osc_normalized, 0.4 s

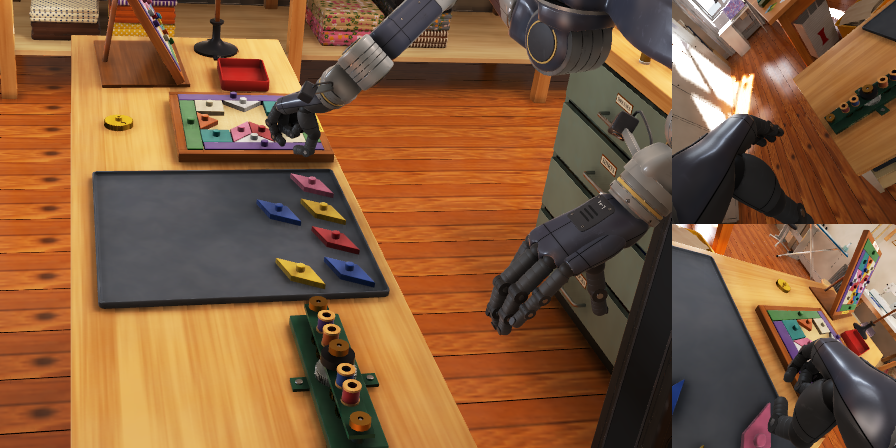R 448 -418 63, 4 -5 -100, 60 -80 7, 10, tips 17 29 107, 17 65 108, 7 44 74, -10 41 65, -21 39 59. L 335 347 251, 0 0 -100, -100 0 0, 96, tips 15 12 123, 21 -106 124, 4 -106 125, -13 -107 122, -28 -104 102. Base. Camera 812 1149 827, -25 -84 -49, -97 23 10

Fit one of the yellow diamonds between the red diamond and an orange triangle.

[-0.174, 0.524, -0.014, 0.000, -0.003, -0.244, 0.77, 0.000, 0.000, 0.000, 0.000, 0.000, 0.000, 0.000, 0.000, 0.000, 0.000, -0.006, 0.001, 0.000, 0.000, 0.000, 0.000, 0.000, 0.000, 0.000, 0.000, 0.000, -1.00, 0.000, 0.000, 0.000, 0.000, 0.000, 0.000, 0.000, 0.000, 0.000, 0.000, 0.000, 0.000, 0.000, 0.000, 0.000, 0.000, 0.000, 0.000]
